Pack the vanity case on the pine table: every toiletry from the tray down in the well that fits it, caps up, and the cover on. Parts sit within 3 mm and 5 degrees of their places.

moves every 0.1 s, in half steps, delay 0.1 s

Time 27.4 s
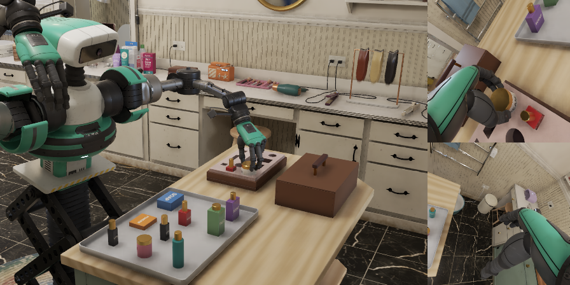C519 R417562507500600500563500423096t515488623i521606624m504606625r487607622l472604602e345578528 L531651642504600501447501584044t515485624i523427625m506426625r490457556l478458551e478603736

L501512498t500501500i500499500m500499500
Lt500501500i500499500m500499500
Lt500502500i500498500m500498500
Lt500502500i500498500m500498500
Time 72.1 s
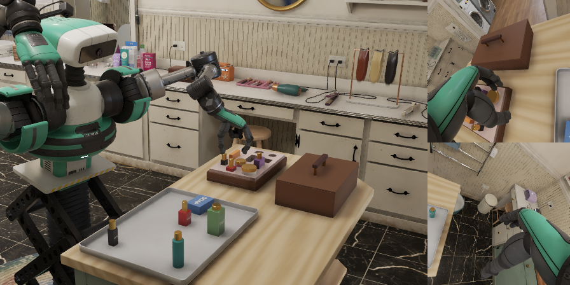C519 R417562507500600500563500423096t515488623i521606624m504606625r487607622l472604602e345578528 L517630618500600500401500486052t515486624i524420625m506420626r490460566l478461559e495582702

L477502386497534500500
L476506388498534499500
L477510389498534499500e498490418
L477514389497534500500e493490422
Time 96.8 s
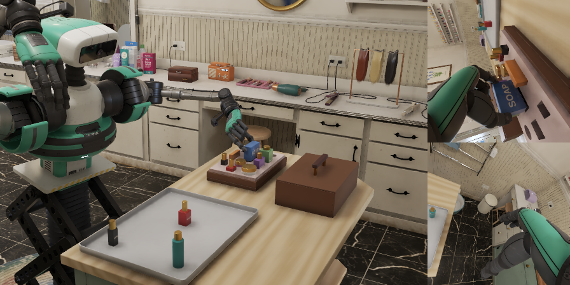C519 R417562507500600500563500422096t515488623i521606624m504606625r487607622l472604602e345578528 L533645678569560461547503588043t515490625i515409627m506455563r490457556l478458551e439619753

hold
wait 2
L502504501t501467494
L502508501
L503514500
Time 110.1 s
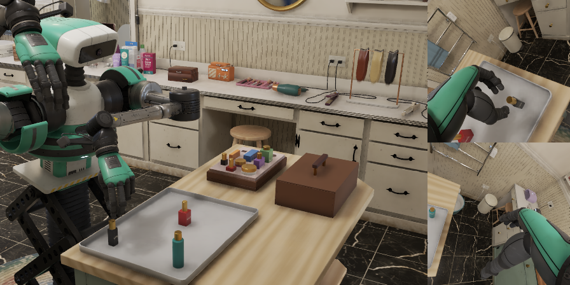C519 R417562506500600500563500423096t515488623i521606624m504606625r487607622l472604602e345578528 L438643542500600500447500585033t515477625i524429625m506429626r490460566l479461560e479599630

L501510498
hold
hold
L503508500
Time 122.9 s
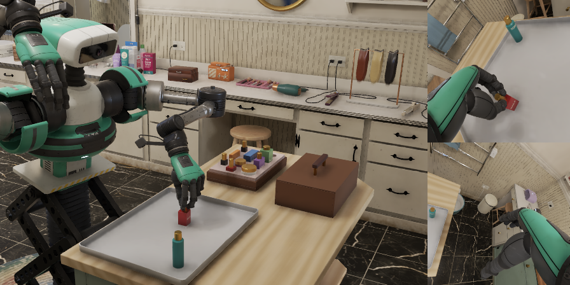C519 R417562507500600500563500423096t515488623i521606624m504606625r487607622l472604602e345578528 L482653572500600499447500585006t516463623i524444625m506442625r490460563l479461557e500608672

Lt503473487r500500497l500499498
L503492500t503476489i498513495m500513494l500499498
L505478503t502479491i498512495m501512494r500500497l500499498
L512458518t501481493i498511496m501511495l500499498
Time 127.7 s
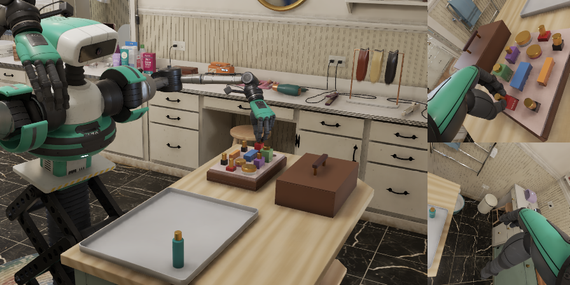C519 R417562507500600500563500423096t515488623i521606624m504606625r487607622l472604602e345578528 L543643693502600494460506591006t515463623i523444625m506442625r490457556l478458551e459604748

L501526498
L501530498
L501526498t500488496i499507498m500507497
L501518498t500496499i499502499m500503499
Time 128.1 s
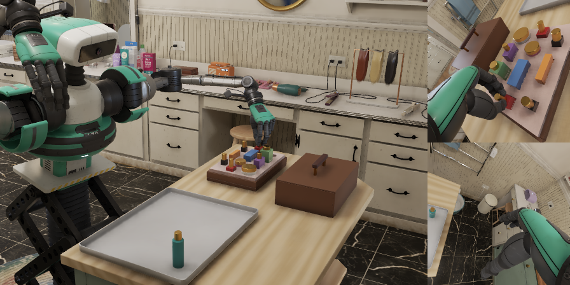C519 R417562507500600500563500423096t515488623i521606624m504606625r487607622l472604602e345578528 L544648693502600494460506591006t515463623i524444625m506442625r490457556l478458551e459604748

L500512500t500501500i500499500m500499500
Lt500501500i500498500m500499500
Lt500501500i500498500m500498500
Lt500502500i500498500m500498500
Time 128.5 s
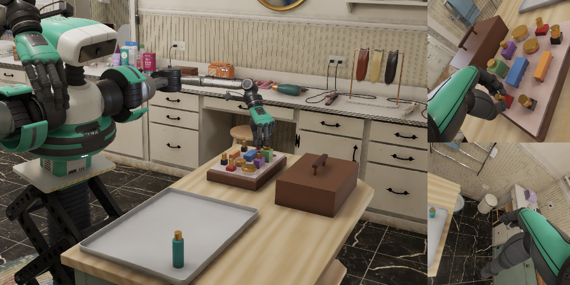C519 R417562507500600500563500423096t515488623i521606624m504606625r487607622l472604602e345578528 L543649693502600494460506591010t515465624i524441625m506441625r490457556l478458551e459604748

L501502498t500505500i500495500m500495500r500501501l500501501
L501492498i500495500m500495500r500501502l500500503
L502476494r500502506l500501503
L494458477m501499500r500501504l501502506
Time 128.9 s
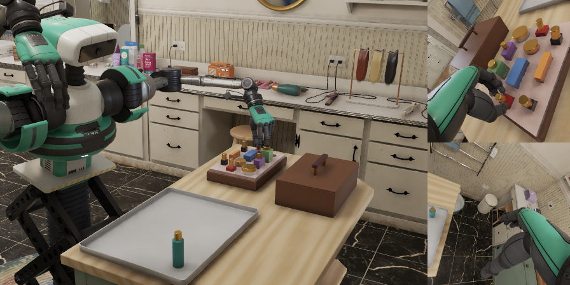C519 R417562507500600500563500423096t515488623i521606624m504606625r487607622l472604602e345578528 L543648693502600494460506591019t515470624i524436625m506435625r490458558l478459553e459604748

L486446454t500503500i500497500m501498500r500503504
L475446427500498500500t500509501i500492501m500492500r500502503l500500503e508502496
L468454409t500512501i500489501m500489500r500501503l500500502
L465464400502498501500t500509500i500492500
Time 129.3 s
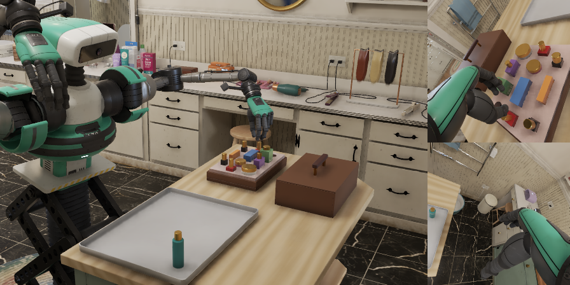C519 R417562507500600500563500423096t515488623i521606624m504606625r487607622l472604602e345578528 L539637682502600494459506591031t515476624i524430626m506430625r490461563l478460558e460604748

L466470396502498501500
L464478394r500499501
L462480393500498500500i500499500
L462482393500496500500r500499501
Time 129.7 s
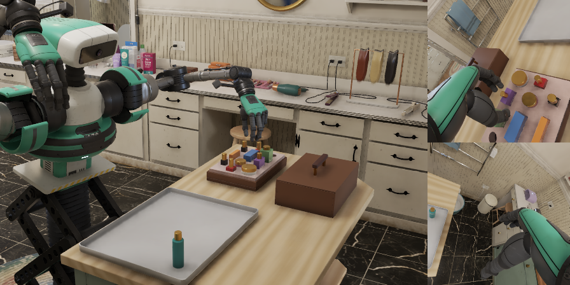C519 R417562507500600500563500423096t515488623i521606624m504606625r487607622l472604602e345578528 L532631661502600495458505591044t515482624i524424625m506424625r490460565l478461559e466603745

L462486393
L462488393500498500500
L462488393500498500500
L462490393
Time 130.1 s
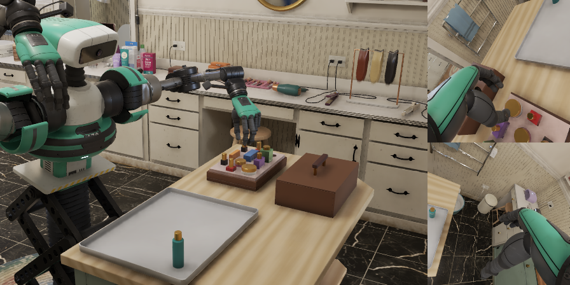C519 R417562507500600500563500423096t515488623i521606624m504606625r487607622l472604602e345578528 L524627639502600496456504590044t515483624i524424625m506424625r490460566l478461559e476602737

L463492392500498500500e561488430
L463496392500496500500e557484422
L463494392500496500500e553482417
L462498393
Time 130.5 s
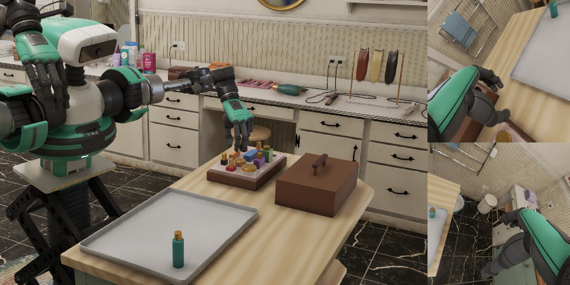C519 R417562507500600500563500423096t515488623i521606624m504606625r487607622l472604602e345578528 L517625617501600497454504589044t515483624i524424625m506424625r490460566l478461559e488600723

L462498393500498500500
L462500393
L461500392500496500500
L461502392e520480394
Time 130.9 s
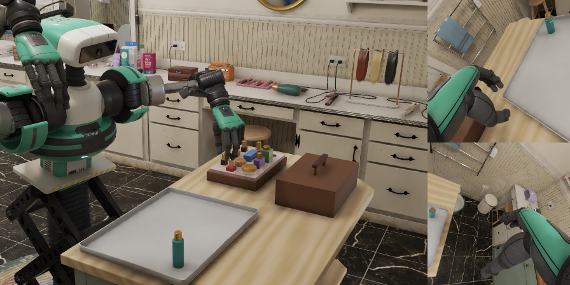C519 R417562507500600500563500423096t515488623i521606624m504606625r487607622l472604602e345578528 L508624593501600497452503588044t515483624i524424625m506424625r490460566l478461559e499597698

L461504392500498500500e511478393
L463504392500498500500e503480395
L462506393e495484392
L462508393500496500500e487486393
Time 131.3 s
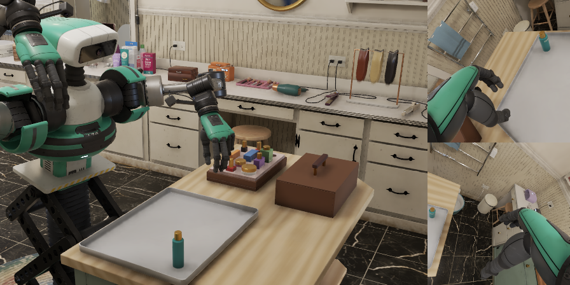C519 R417562507500600500563500423096t515488623i521606624m504606625r487607622l472604602e345578528 L500624571500600498451502587044t515483624i524424625m506424625r490460566l478461559e500594676

L462510393e478488395
L463510392
L465514393498498499500
L464518394
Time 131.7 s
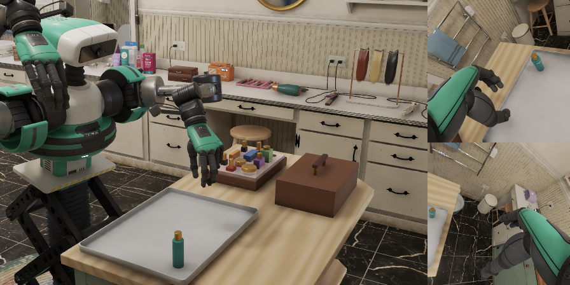C519 R417562507500600500563500423096t515488623i521606624m504606625r487607622l472604602e345578528 L493626552500600499450501586044t515483624i524424625m506424625r490460566l478461559e496593659

L464522394500496500500
L466528396e435500404
L466534398e428502408
L471542412497498500500
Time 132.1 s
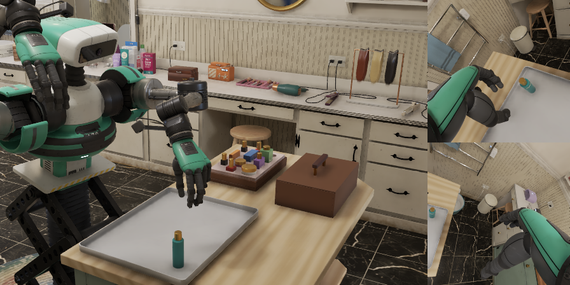C519 R417563507500600500563500422096t515488623i521606624m504606625r487607622l472604602e345578528 L484631528499600500448500585044t515483624i524424625m506424625r490460566l478461559e481594633

L477550428
L489548456498498499500
L497538481
L503522495
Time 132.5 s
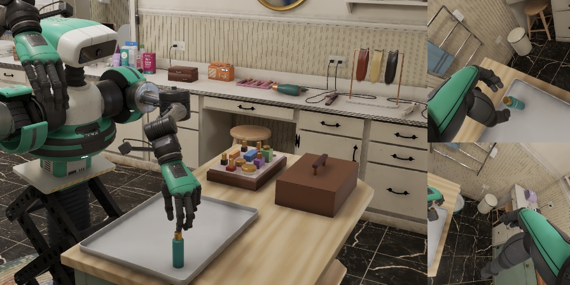C519 R417562506500600500563500423096t515488623i521606624m504606625r487607622l472604602e345578528 L481639518499600500447500585044t515483624i524424625m506424625r490460566l478461559e472597624

L506510499
hold
hold
L501514498
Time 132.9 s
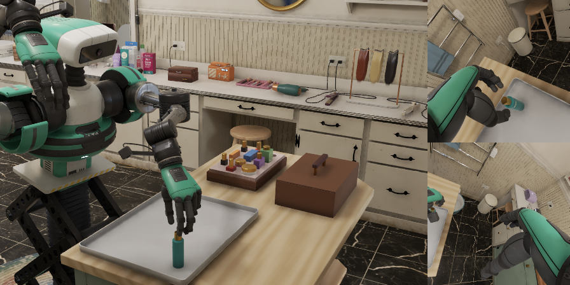C519 R417562507500600500563500423096t515488623i521606624m504606625r487607622l472604602e345578528 L481640518500600499447501585044t515483624i524424625m506424625r490460566l478461559e472599624

L503524500
L503540500
L503550500
L501554498
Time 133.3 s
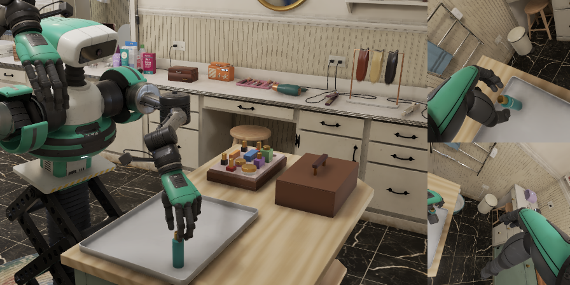C519 R417562507500600500563500423096t515488623i521606624m504606625r487607622l472604602e345578528 L481645518500600499447501585044t515483624i524424625m506424625r490460566l478461559e472601624

L501548498t500497500i500503500m500503500
L501536498t500492500i500509500m500509500
L503524500t500489500i500512500m500512500
L503514500t500498500i500502500m500502500
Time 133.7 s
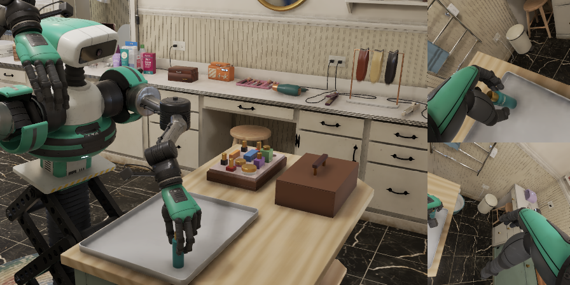C519 R417562507500600500563500423096t515488623i521606624m504606625r487607622l472604602e345578528 L481653517500600499447500585033t515477624i524430626m506430626r490460566l478461559e473605624

Lt501487497i499506498m500506497r500500499l500500499
Lt500499500i500502500m500502500r500500501l501500500
Lt501488497i499509498m500509498r500500499l501500499
Lt502476492i498513496m499514495r500500497l500500497
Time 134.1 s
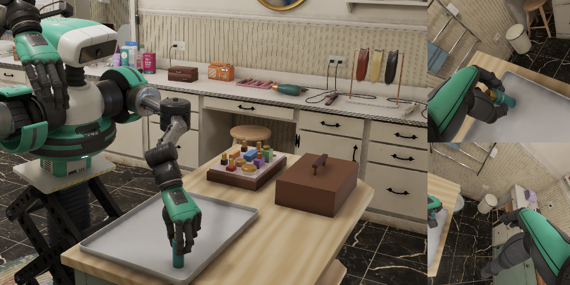C519 R417562507500600500563500423096t515488623i521606624m504606625r487607622l472604602e345578528 L481654518500600499447501585023t515472624i524435625m506434625r490460566l479461559e473606624

Lt503468487i498515495m499516493l500500497
Lt503470488r500500497
L501500498t502473490i498513496m500515494r500500497l501499498
L502490501t501482494i498509497m500511496l501499498e503482502
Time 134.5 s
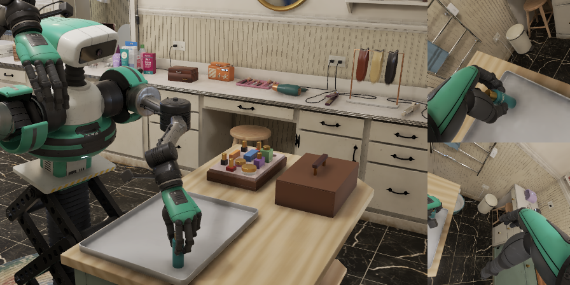C519 R417562507500600500563500423096t515488623i521606624m504606625r487607622l472604602e345578528 L481654518500600499447501585019t516470624i524437625m506435625r491460562l479461556e473606624

L504476505t500485496i499508498m500509497r499500497l500499498
L513456524t500487496i499506498m500508497l500500498
L522442545t500489497i499505499r500499497l500500498
L537438570t500489497m500507498r500499498l500499498
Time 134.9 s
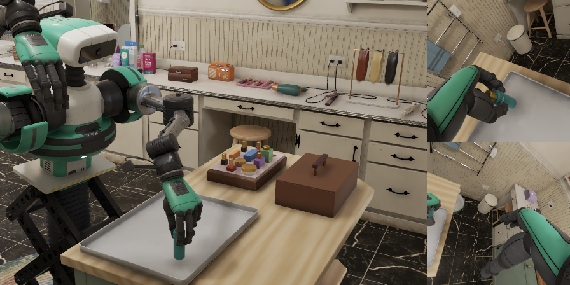C519 R417562506500600500563500423096t515488623i521606624m504606625r487607622l472604602e345578528 L482648521500600499447501585021t515471624i524437625m506435625r490460559l479460553e475603626

L543444586t500487497e569464580
L546452595t501485496i499507498m499509497r500499499l500499499e566468590
L546458598e559476594
L548462599r500499499e550482596
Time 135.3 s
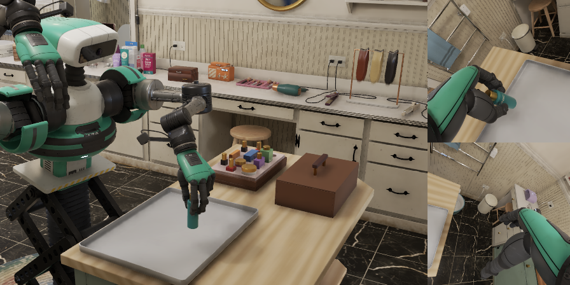C519 R417562507500600500563500423096t515488623i521606624m504606625r487607622l472604602e345578528 L490636538500600498447502584021t515472624i524437625m506435626r490459557l478458551e488597641

L550466600t501487496i499506498r499498499e542484597
L550468600e533484599
L550472603m500508497
L550474603t500486496
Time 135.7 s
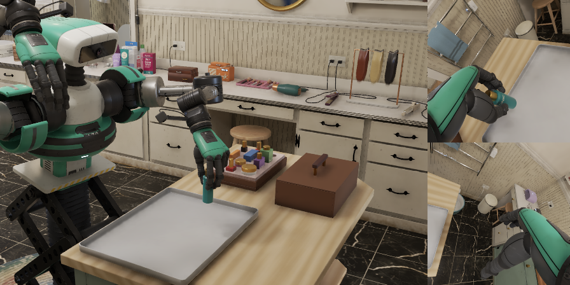C519 R417562507500600500563500423096t515488623i521606624m504606625r487607622l472604602e345578528 L501628562500600498447502585021t516472624i524437625m506436625r490457556l478458551e499594667

L550476603t500485495
L550478603t500484495i499506498m500509496
L550480603e499496599
L551482606t501483495i499508498
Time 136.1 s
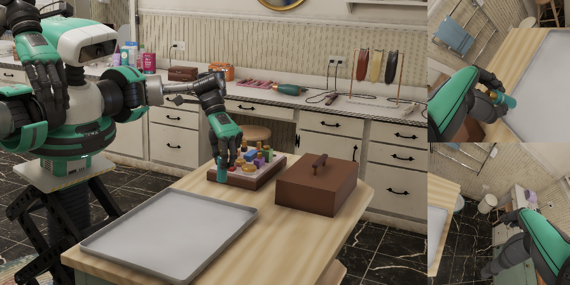C519 R417562507500600500563500423096t515488623i521606624m504606625r487607622l472604602e345578528 L509623580500600498447502585021t515472624i524437625m506436625r490457556l478458551e500595682

L551484606t501482495m500510496
L552486604
L552488604
L552488604t500483495
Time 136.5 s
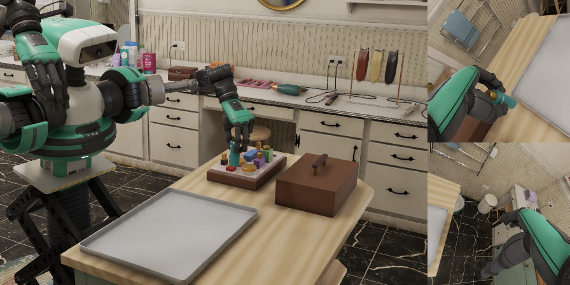C519 R417562507500600500563500423096t515488623i521606624m504606625r487607622l472604602e345578528 L518620602500600498447502585020t515472624i524437625m506436625r490457556l478458551e498596702

L551490606t500485496i499507498m500509497
L549494605t500486496i499506498
L550496603t500489497i499504499m500507497
L552498604t500488497
